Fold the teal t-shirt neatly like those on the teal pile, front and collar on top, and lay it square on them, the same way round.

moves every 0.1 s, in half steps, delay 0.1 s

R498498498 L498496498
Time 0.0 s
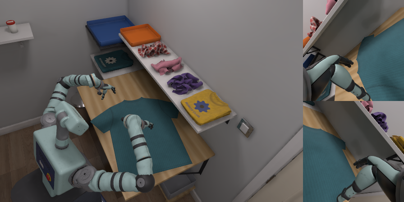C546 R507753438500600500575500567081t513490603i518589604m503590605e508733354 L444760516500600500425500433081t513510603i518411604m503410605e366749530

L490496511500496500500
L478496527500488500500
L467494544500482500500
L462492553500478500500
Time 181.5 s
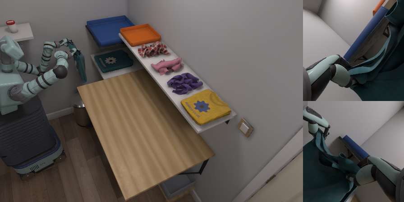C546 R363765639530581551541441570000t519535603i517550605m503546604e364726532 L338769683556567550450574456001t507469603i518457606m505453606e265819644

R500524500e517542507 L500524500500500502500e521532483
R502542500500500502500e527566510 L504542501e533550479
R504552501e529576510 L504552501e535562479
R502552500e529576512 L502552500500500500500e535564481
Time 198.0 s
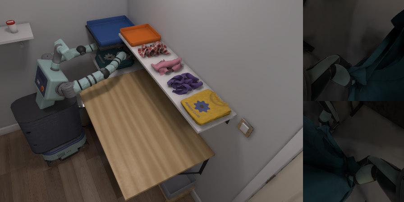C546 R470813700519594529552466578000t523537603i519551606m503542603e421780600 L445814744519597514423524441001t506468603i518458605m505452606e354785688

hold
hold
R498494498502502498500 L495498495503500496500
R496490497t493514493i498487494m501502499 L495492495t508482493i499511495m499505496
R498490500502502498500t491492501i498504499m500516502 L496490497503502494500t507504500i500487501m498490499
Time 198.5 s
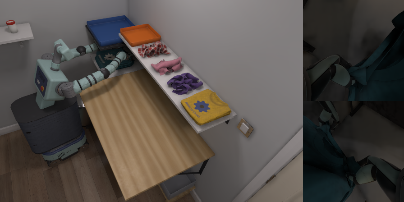C546 R470813700519594529552465578000t523537603i519551606m503542603e421780600 L445814744520597515423525441001t506468603i518458605m505452606e354788688

R500490500505502497500t490473502i498518500m500525502 L498488498505502493500t507521502i500476501m499484500
R498492500505502497500t490470502i499520500m501521502 L498490498505500493500t506525502i499476500m499480500
R498494500502502498500t493472499i500518499m501516500 L498490498505500495500t504525500i500480498m500484499
R498494500502504498500t495480498i500507500m500507500 L498490498505500495500t502518498i500490498m500491499
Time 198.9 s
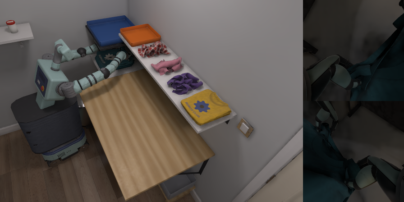C546 R471811701522592531553462576040t514514605i518568606m503566605e421780600 L446812745524595518424530442038t512486605i517435606m503434606e354792689

R500496500505504497500t497486497i500501500 L496494497505500495500t502513498m500497500
R500496500505502497500m500501500 L496496497503500494500i500499500
R500496500503502496500t501506501i500495500m500498500 L498496500503500494500t499496501i500504501m500502500
R498496500502502498500t502521501i500489499m500494499 L498496500505500495500t499483501i500510500m500504499
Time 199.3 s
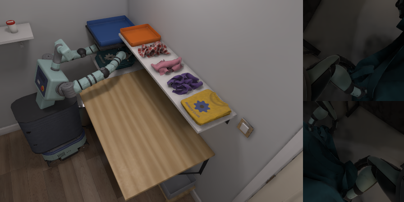C546 R472811702524591533554459574058t511500603i518571605m503571605e420780601 L447811746527594520425534443058t515499603i518429605m503429605e353793689

R498496500504502499500t503532498i500483498m500490498 L498496500505500495500t500473499i500515499m500507499
R500496500505504497500t503528496i500485497m500490498 L498496498505500495500t500474497i500515498m500508499
R500494500505504497500t501515497m500491499 L498494498505500495500t500485497m500508499
R498494500t500503499i500496499m500493500 L498494500503500494500t500495499i500506499m500508500
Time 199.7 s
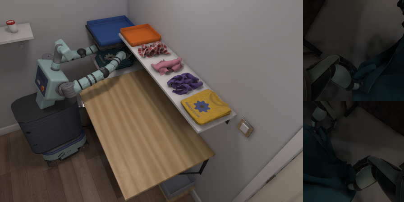C546 R473810703526590534555457572019t514527602i518556604m503562604e420780602 L448810747531592523427539444025t514477603i518443604m504435604e353795689

R498494498503502496500t499496502i500499501m500495501 L496492499503500494500t499502500i500502500
R498494498503504496500t499494502i500500502m500496501 L496492497505500495500t499504502i500500501
R498494498505504497500t499494502i500501502 L496494497505500495500t499504501m500502500
Ri500500501m500498500 L496498497505500495500t500503501
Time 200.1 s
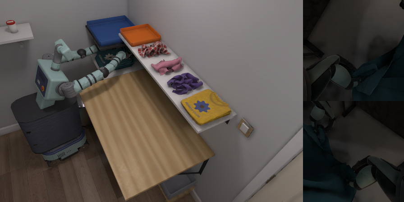C546 R474809704529589536555454569013t513528603i518552604m503555604e419780603 L449809748534590526428543445016t513474603i518447604m504443604e353796690

R495498495502502498500m500498500 L495498495503500494500m500502501
R495498495502502498500 Lt500502501m500501501
hold
L495496495
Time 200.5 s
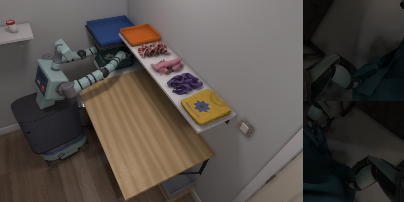C546 R474809705531588537556452567015t513525604i518553605m503552604e419780603 L449809748537588528430547446019t513477604i518447605m504444605e352799690

Rt500499501 Lm500501500
Rt500498501m500500501 Li500500501
hold
R493498493 L493496495
R493498491m500499500 Li500501500m500501500
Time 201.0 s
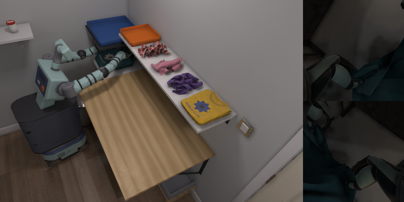C546 R474809704531588537556452567017t513523604i518552605m503552605e419780603 L449809748537588528430547446019t513478604i518447605m504445605e352799690

R493498491t500501500 L493498493
hold
Lt500499500i500501500
hold
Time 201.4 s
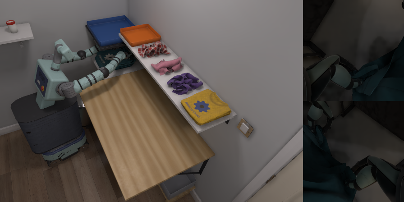C546 R473809704531588537556452567015t513524604i518552605m503551605e420780602 L449809748537588528430547446018t513477604i518448605m504446605e352800690

hold
hold
Lm500501500
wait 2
R497494495t500495500i500506501m500506500 L496494497t500505500i500494500m500494500
R497492495t500486500i500515501m500516500 L496492497t500513501i500485501m500486501
R495492495t500482500i500520500m500521500 L495490495t500517500i500480500m500482500
R495492495m500517500 L495490495i500484500m500485500
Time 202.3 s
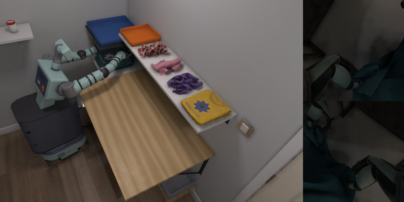C546 R474809704531588537556452567033t513516605i518562606m503561605e419780602 L449809748537589528430547446033t513484605i518439606m504438606e352799690

R497492495 L497490495t500508499i500491499
R497492495i500503500 L497492495t500505499
R495492495 L494494497t500504500
R495492495 L494492497
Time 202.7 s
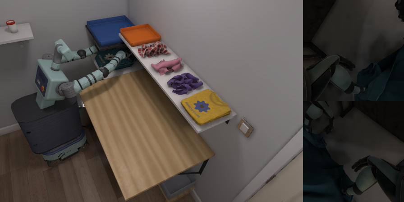C546 R474808704531588537556452567055t513506604i518573605m503573605e419779603 L449807748537589528430547446055t513494604i518427605m504426606e352797690

R497492495 L495490495
R495490495 L495488495t499501500
R493486495 L493486493502500500500t500499500
R489482492 L489484490502500498500
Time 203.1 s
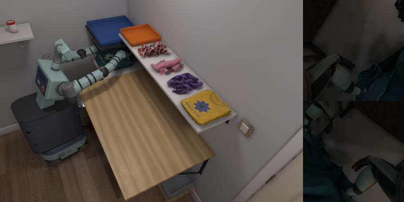C546 R474806704531588537556452568056t513505604i518574605m503574605e419779603 L449806748537588528430547446058t513497604i518426605m504426606e353796690

R487480490 L487482490
R486480488 L486480488t500499500
R484484488 L484484486
R482488487 L482486485
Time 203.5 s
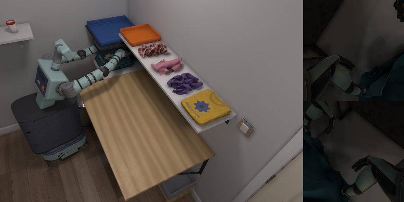C546 R472803704531587537556452567056t513505604i518574605m503574605e420776601 L448803747538588529430548447057t513496604i518426605m504426606e352799690

R480490487 L480490487
R478494487 L480494485
R478496485498500502500 L480496485
R480496485 L480494487
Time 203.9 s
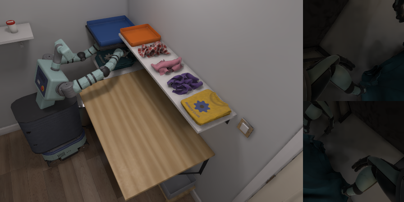C546 R469801702531587537556451567056t513505604i518574605m503574605e422773597 L444801744538588529430548447057t513496604i518426605m504426606e351805690

R480496487 L480494487500500502500
R483494490 L483496490
L491498493
hold
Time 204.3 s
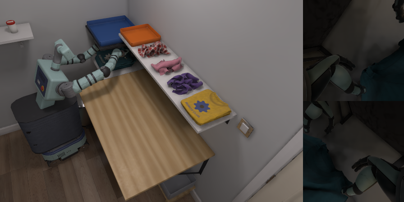C546 R465801699530588537556452568056t513505604i518574605m503574605e424771594 L440801742538588529430547447057t513496604i518426605m504426606e350810690

hold
R497498495
hold
hold
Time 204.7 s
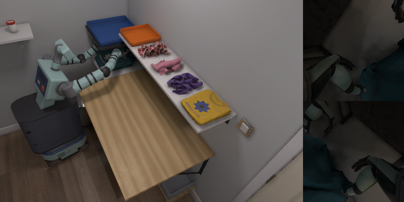C546 R465801699530588536556453568056t513505604i518574605m503574605e424771593 L440801742537588528430547447057t513496604i518426605m504426606e350810690

L496496497
hold
R498496500
R500496500
hold
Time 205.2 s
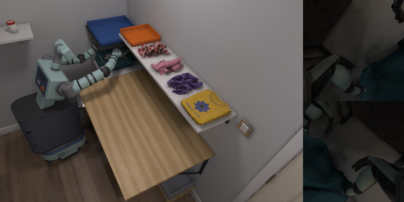C546 R465801699530588536556453568056t513505604i518574605m503574605e424771594 L440801742537588528430547447057t513496604i518426605m504426606e350810690

hold
hold
Le492490515
L498494498e481484532
Le476478537
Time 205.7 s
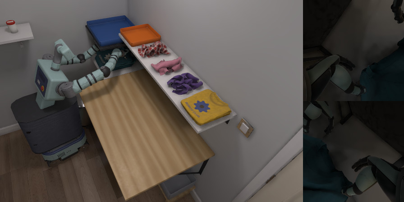C546 R465801700530588536556453568056t513505604i518574605m503574605e424771594 L440801742537588529430547447057t513496604i518426605m504426606e347809693

Le474476537
L496496497e475470535
Rt500501500m500499500 Lt500499500i500501500e477468531
R498498498500502500500t500507500i500494500m500494500 L496496497t500493500i500506500m500506500e485476520
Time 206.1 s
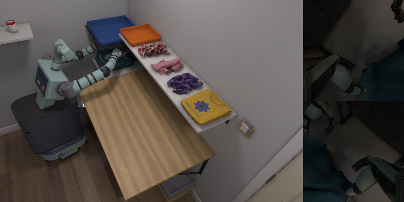C546 R465801700530588536556453568056t513505604i518574605m503574605e424771594 L440801742537588529430547446057t513496604i518426605m504426606e343806699

R499504496500506500500t500512500i500489500m500488500 L494502497t500488500i500512500m500512500e495492507
R499506496500506500500t500512500i500488500m500488500 L497504495t500488500i500512500m500512499
R496508497t500511500i500488500m500488500 L499506494t500489500i500512500m500513499
R494510499t500510500i500488500m500489500 L501508494t500490500i500511500m500511500
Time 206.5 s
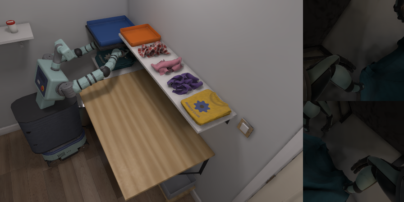C546 R465802700531588535558453566037t513515605i518564605m503564605e423771595 L440802742537588529430547446037t513486605i518436605m504436606e340803702

R494510501t500508500i500494500m500494500 L501510494t500491500i500505500m500505500
R494510501t500503500i500495500m500495500 L501512492t500497500i500505500m500504500
R492512501m500499500 L501512492t500496500i500502500
R492512501t501507498i500493498m500496499 L499512494t500494498i500506498m500504499
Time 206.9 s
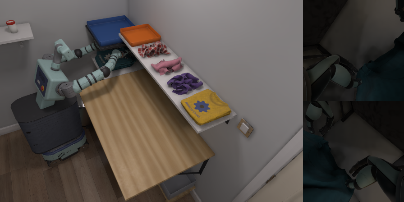C546 R465805700531588535558453566018t513524605i518554606m503554606e423773595 L441805741537588528430547446018t513476605i518445605m504445605e340805702

R494512501t500502500i500499500m500499500 L499512494t500498500i500501500m500501500
R494512499 L501512494
R494510499m500501500 L501510494
R494506499 L501506496
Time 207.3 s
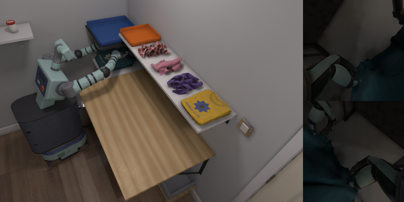C546 R463809701531588535558453566013t513526604i518552605m503552605e423775596 L441809740537588528430547446014t513474604i518448605m504447605e340808702

R494504497 L501504496
R502502498 L506502499
R512502502 L513500506500500498500
R516502502502500498500 L517500510
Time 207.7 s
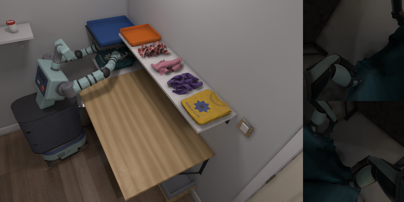C546 R463810702531588535558453566014t513526605i518552606m503553605e423775597 L442810740537588528430547446014t513474605i518448606m504447605e340807701

R518502505 L517500510502500498500
R518500505502500498500 L517498509503500496500
R516500502 L515500508
R514500502503500496500 L515500508502500498500
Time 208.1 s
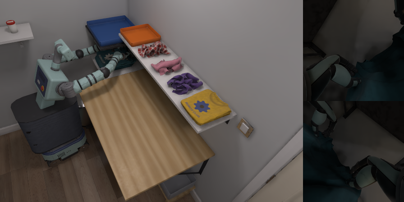C546 R468811703532588536558452566014t513526605i518552606m503553605e421778599 L447811743539587529431549447014t513474605i518448606m504447605e344804699

R514500502 L513500508502500498500
R514500502502500498500 L511498508503500496500
R512500502504500499500 L509498507
R510498499 L509498505502500498500
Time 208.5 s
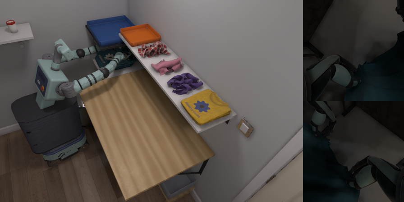C546 R472812705533586538557450565014t513526605i518552606m503553605e419781603 L451812746540586530431551448014t513474605i518448606m504447605e349798694

R508498499502500498500 L508496503502500498500
R506498499503500496500 L506500499
R507496497 L503500496502500498500
L494494497
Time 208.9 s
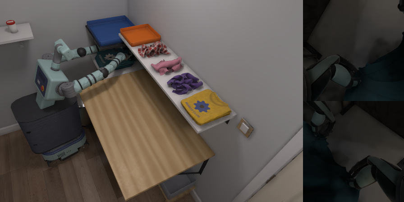C546 R475812706534585539556448564014t513526605i518552606m503553605e418783605 L454813748541586531432551448014t513474605i518448606m504447605e353791689

R499498496
hold
hold
R493496493
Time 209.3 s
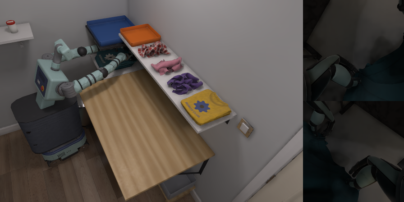C546 R476812706535585539556448564014t513526605i518552606m503553605e417784606 L455812748542585532432552449014t513474605i518448606m504447605e355788686

hold
Lt499500500
Rt500501499
R493492493 L489492494
R493482493 L489478494500500498500e492510513
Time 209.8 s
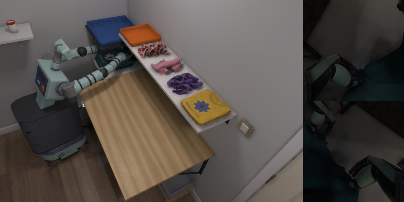C546 R476812706535585539556448564014t513526604i518552606m503553605e417783606 L455812748542585532432552449014t512474605i518448606m504447605e355788686

R491472491 L485468492
R488468488t500499501 L479468489
R482468487 L476470486t501500500
R476472484 L472472484
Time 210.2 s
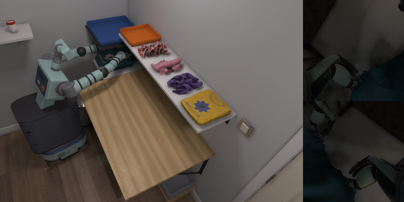C546 R475807706535585539556447564013t513526604i518552606m503553605e418780604 L453807748542585532432553449014t512474605i518448606m504447605e351792692

R471476480500498500500 L468474481
R465478477498496502500 L462476480
R461482476498496502500 L459480478
R461484476500496502500 L459482478
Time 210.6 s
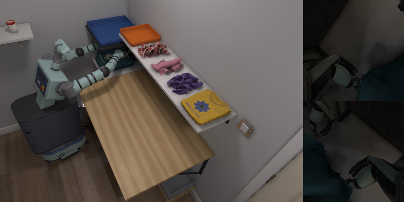C546 R468802702534585540555448565014t513526605i518552606m503553605e423773595 L446802744542585532433553449014t513474605i518448606m504447605e342802701

R463488476498496502500 L461484478
R465490479498496502500 L463486478
R464492481498496502500 L465488479
R468492481498496502500 L466488483
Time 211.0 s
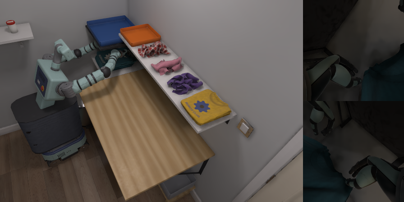C546 R462800698533586540554448567014t513526605i518552606m503553605e425769590 L438799740543585532433553449014t513474605i518448606m504447605e337807704

R470492482 L470492484
R474494484500498502500 L474494484
R482496487500498502500 L479494489
hold
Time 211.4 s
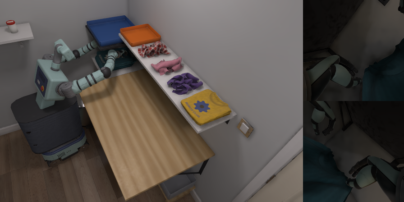C546 R456799694531586540553449568014t513526605i518552606m503553605e427767586 L432798736543585532433553449014t513474605i518448606m504447605e333810706

R492498503
R493498505
hold
Le509504491
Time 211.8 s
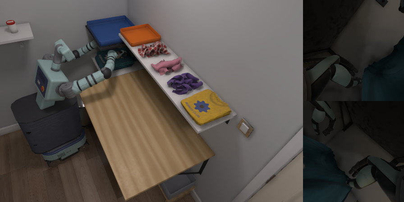C546 R455799693530586540553450568014t513526605i518552606m503553605e427766586 L431798736542585532432553449014t513474605i518448606m504447605e332811706

L493498505e522518477
Le531528464
Le534530460
Le532524462
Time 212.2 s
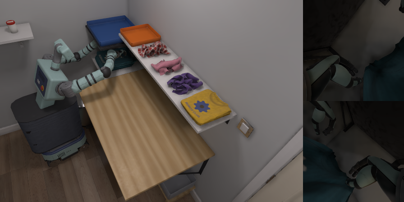C546 R454799695531587540553450569014t513526605i518552606m503553605e427766586 L430798737543585531432553449014t513474605i518448606m504447605e335815702

L498496498
hold
hold
hold
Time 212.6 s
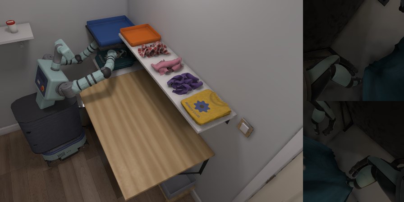C546 R454799694531586540553450569014t513526605i518552606m503553605e427766585 L430798737542585532432553449014t513474605i518448606m504447605e339818698

hold
B499500500
B491501500
B477501500
B464502500
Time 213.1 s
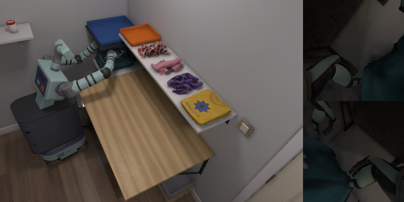C546 R452801692530587539553450569014t513526605i518552606m503553605e423766583 L428799735542585531432552448014t513474605i518448606m504447605e335818695

B453503499
B445503499
B441503500
B441504500
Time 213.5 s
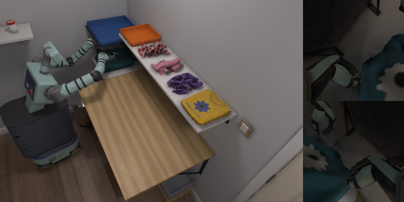C546 R434799680531586540553450568014t513526605i518552606m503553605e409766573 L410797723543585532432553449014t513474605i518448606m504447605e322818686

B445504499
L500500500 B451503499
B460502500
B472501500
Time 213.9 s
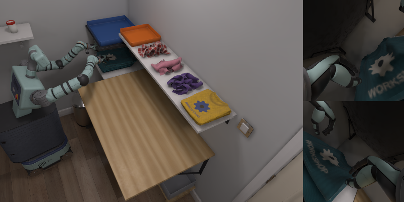C546 R415799667531586540553450568014t513526605i518552606m503553605e389766560 L391798709543585532432553449014t513474605i518448606m504447605e302818672

B486501500
hold
hold
hold
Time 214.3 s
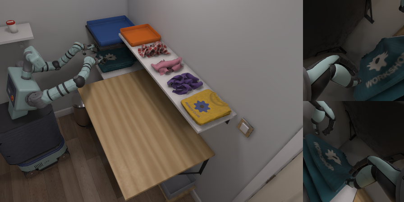C546 R411800664531587540553450568014t513526605i518552606m503553605e382767556 L387799707542585531432553449014t513474605i518448606m504447605e295818668

hold
hold
hold
hold
